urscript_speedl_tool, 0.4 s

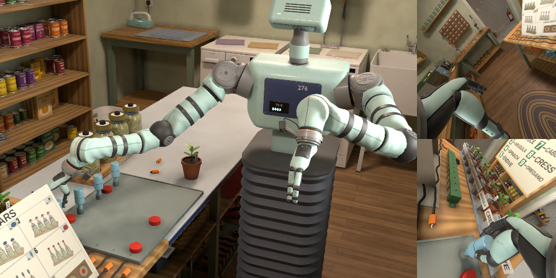R -460 803 1349, 0 100 0, -96 0 -29, 23, tips 12 23 104, 22 57 105, 4 60 105. L 227 580 1071, 0 100 0, 34 0 94, 81, tips 13 10 103, 18 -89 104, 3 -90 105. Base. Camera 901, 1 39 92, 100 -2 0

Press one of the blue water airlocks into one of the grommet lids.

speedl(in_tool([-0.157, -0.052, -0.180, 0.00, 0.01, -0.40]), a=5) # right
rq_move(231) # right
set_thumb([0.000, 0.000, 0.000]) # right
set_index([0.000, 0.000, 0.000]) # right
set_middle([0.000, 0.000, 0.000]) # right
speedl(in_tool([0.000, 0.000, 0.000, 0.00, 0.00, 0.00]), a=5) # left
rq_move(0) # left
set_thumb([0.000, 0.000, 0.000]) # left
set_index([0.000, 0.000, 0.000]) # left
set_middle([0.000, 0.000, 0.000]) # left
set_base([0.000, 0.000, 0.000])
